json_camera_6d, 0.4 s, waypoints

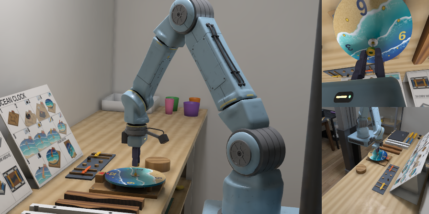R -79 171 1655, -4 99 16, -17 15 -97, 19. Base. Camera 534, 5 -99 -17
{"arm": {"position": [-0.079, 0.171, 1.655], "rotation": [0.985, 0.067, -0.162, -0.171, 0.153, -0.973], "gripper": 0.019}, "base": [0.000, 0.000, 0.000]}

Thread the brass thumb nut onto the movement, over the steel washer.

{"arm": {"position": [-0.079, 0.173, 1.654], "rotation": [0.986, 0.061, -0.156, -0.164, 0.152, -0.975], "gripper": 0.000}, "base": [0.000, 0.000, 0.000]}
